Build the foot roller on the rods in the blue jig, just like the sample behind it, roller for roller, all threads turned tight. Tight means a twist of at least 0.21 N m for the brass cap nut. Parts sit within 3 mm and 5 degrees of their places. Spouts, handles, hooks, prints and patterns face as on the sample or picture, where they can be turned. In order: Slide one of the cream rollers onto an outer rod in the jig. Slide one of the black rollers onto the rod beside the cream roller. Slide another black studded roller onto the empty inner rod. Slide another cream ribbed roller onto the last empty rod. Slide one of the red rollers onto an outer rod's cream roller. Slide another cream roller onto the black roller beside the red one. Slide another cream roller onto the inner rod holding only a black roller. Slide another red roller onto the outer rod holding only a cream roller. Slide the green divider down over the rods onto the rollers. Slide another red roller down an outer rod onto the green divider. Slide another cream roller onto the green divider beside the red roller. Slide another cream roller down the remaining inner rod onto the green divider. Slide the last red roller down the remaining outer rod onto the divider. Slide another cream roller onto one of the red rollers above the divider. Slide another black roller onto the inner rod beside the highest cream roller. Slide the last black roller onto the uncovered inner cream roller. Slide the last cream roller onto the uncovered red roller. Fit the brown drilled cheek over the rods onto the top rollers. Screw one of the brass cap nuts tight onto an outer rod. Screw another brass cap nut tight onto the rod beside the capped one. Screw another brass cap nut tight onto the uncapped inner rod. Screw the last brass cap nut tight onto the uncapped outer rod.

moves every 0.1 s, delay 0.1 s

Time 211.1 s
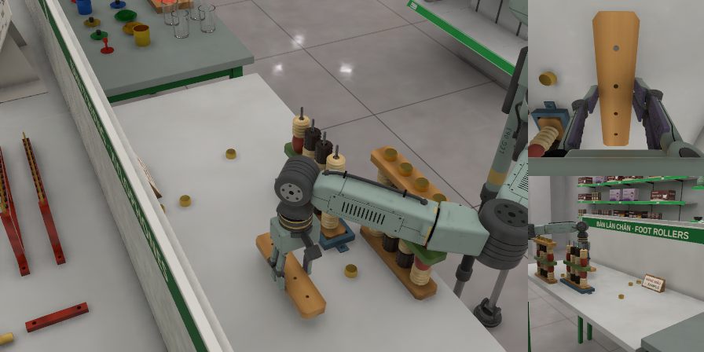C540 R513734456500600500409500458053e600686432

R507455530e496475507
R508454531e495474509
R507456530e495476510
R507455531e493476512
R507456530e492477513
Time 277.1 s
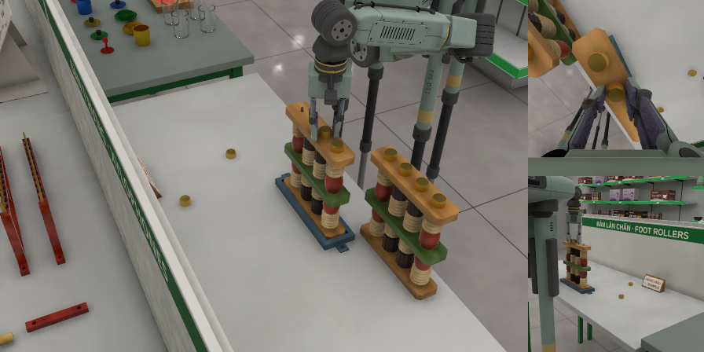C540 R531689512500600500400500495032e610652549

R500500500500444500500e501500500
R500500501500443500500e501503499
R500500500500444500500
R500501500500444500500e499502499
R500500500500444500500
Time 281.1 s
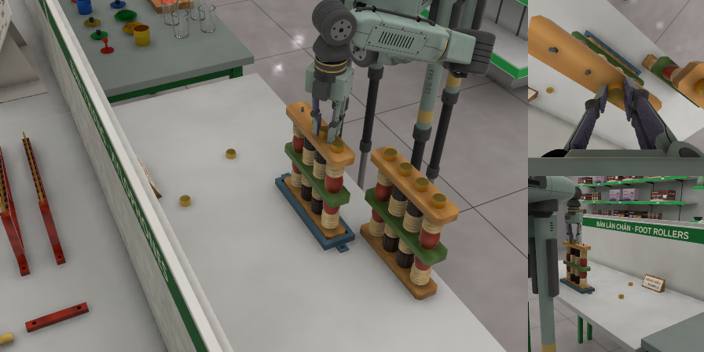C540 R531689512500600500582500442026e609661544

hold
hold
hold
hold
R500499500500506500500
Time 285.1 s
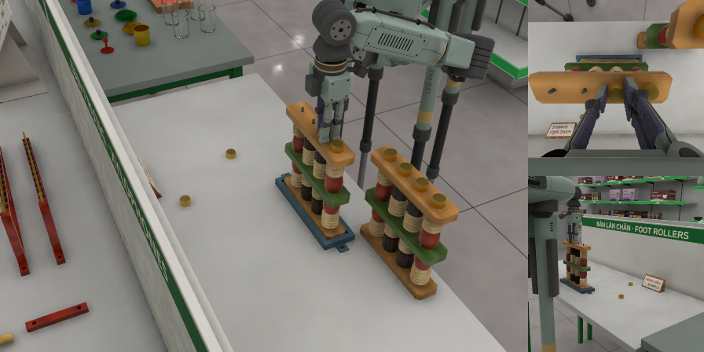C540 R531689513500600500541500409026e609662543

R500499499500503500500e500497501
R500499500500505500500e501494503
R500499500500506500500e502492504
R500499500500505500500
Re501495503
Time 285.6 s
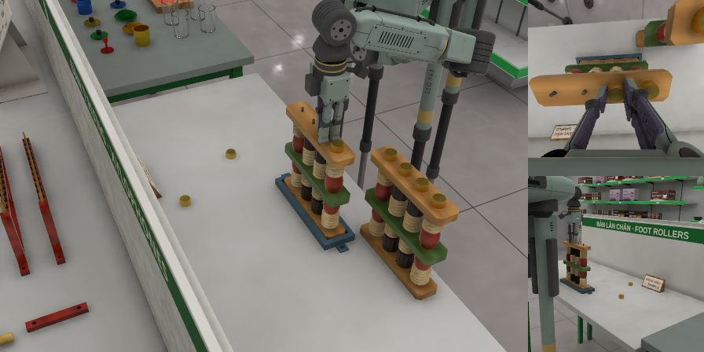C540 R531689512500600500536500407026e609660544

hold
hold
hold
R500499499500503500500
R500499499500506500500
R500499500500506500500
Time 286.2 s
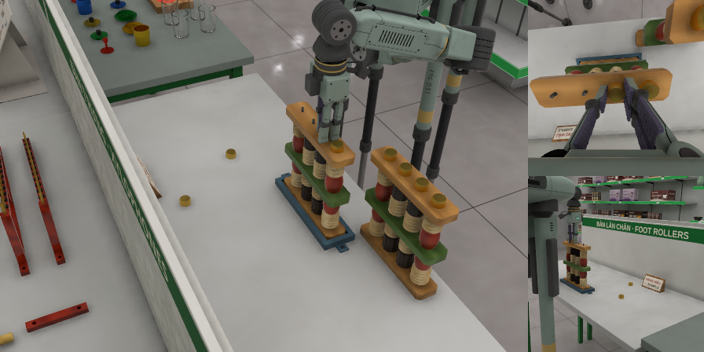C540 R531689512500600500534500406026e609659545

R500499500500505500500
hold
R500499499500502500500
hold
hold
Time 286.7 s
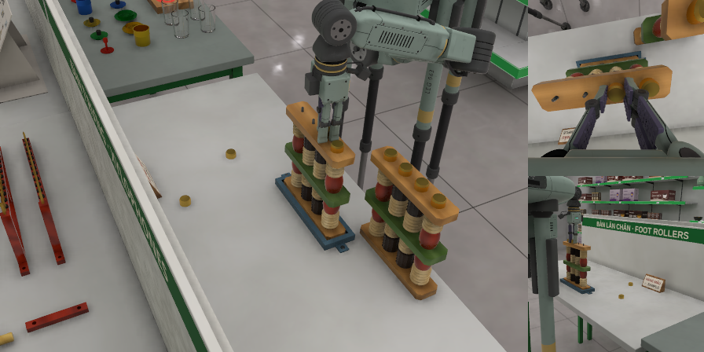C540 R531689512500600500528500404026e609660544

R500500500500500500500
hold
hold
hold
R500500500500500500510
R500500500500500500507
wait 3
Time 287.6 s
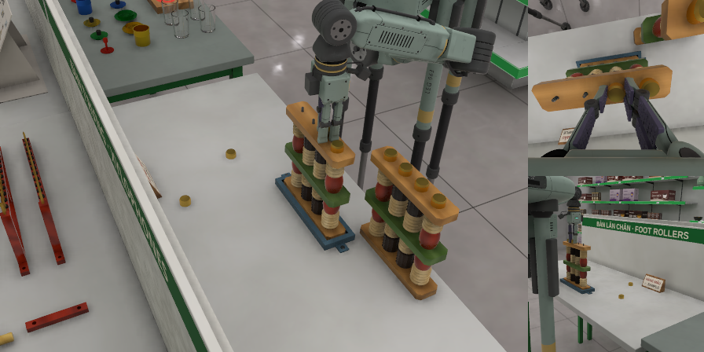C540 R531689513500600500528500404029e609660544

hold
R500500500500498500500
R500499500500492500500
R500498499500482500500
R500498499500471500500e501488507
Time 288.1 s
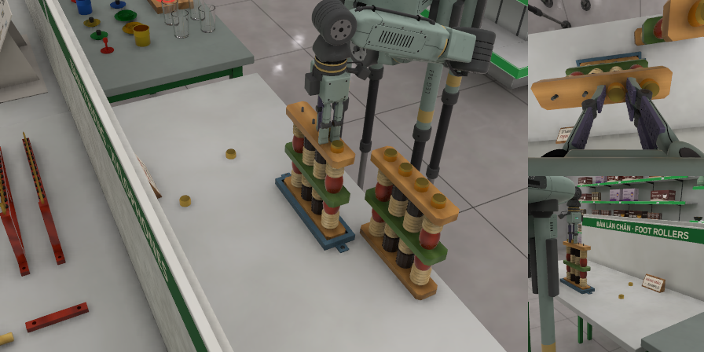C540 R531688512500600500536500407033e609659545

R500498500500461500500
R500498501500456500500e502483510
R500499500500453500500
R500499500500451500500e501494504
R500499500500451500500
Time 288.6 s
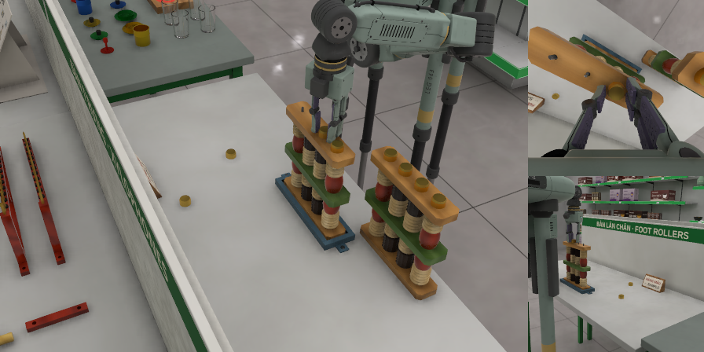C540 R531688512500600500586500449033e610652549

R500499500500450500500e500502499
R500499500500450500500
R500500500500451501500e500503498
R500499500500451500500
R500499500500452500500e500501499
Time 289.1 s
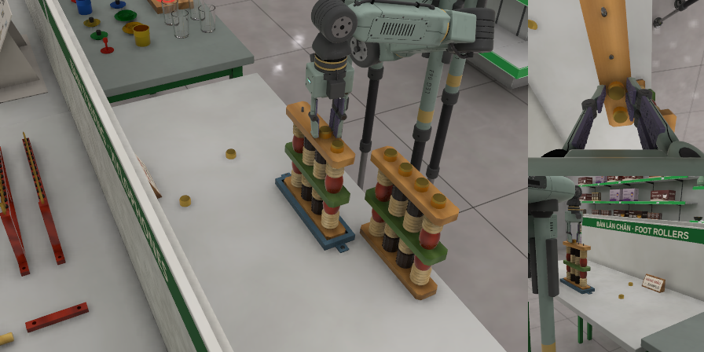C540 R531687512500600500593500536033e610651549

R500499500500452500500
R500500500500454500500e500503498
R500500500500458500500
R500500499500466500500
R501499500500473500500
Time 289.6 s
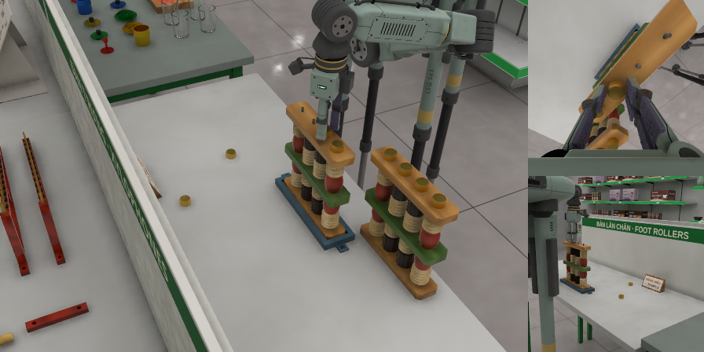C540 R531687512500600500529500596033e609650550

R500499500500483500500
R500500500500490500500
hold
hold
R500500500500500500467
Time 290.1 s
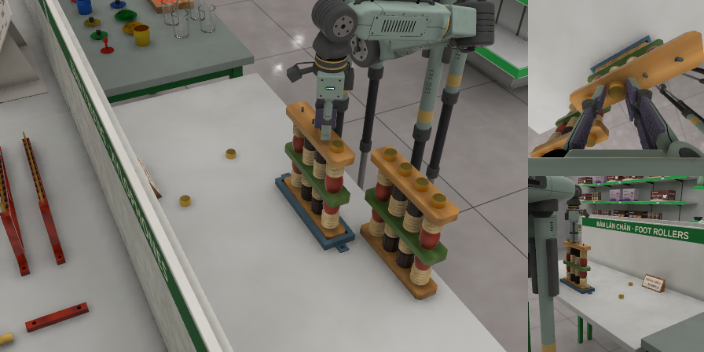C540 R531687512500600500505500600033e609648551

hold
hold
hold
hold
hold
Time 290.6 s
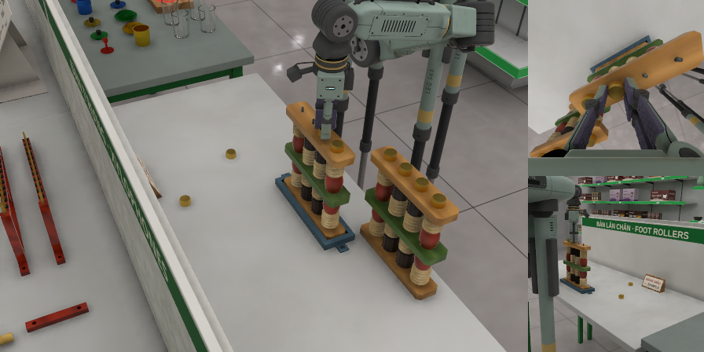C540 R531687512500600500505500600027e609648551

hold
hold
hold
hold
R500500500500509500500
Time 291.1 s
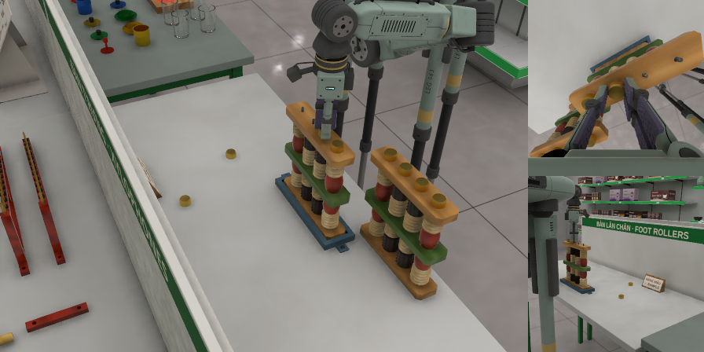C540 R531687512500600500505500600026e609648551

R500500500500520500500
R500500500500535500500e500513492
R500500500500547500500
R500500500500553500500e498519488
R500500499500554500500
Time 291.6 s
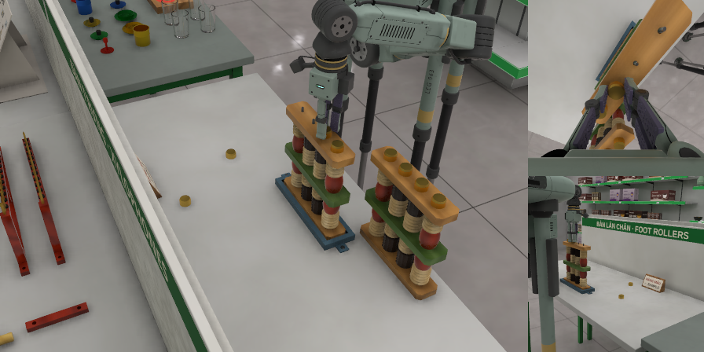C540 R531687512500600500559500581026e609654548

R500500499500554500500e497518490
R500500499500554500500e499506497
R500500499500553500500e500502499
R500500499500554500500e502498502
R500500499500554500500e500501500
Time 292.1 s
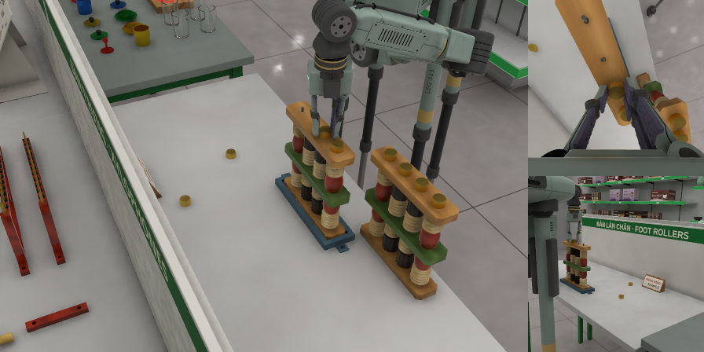C540 R531687512500600500600500495026e608660544

R500500499500554500500e501498502
R500500499500553500500e501501500
R500500499500555500500e500497501
R500500499500555500500e500501499
R500500499500554500500e501497502
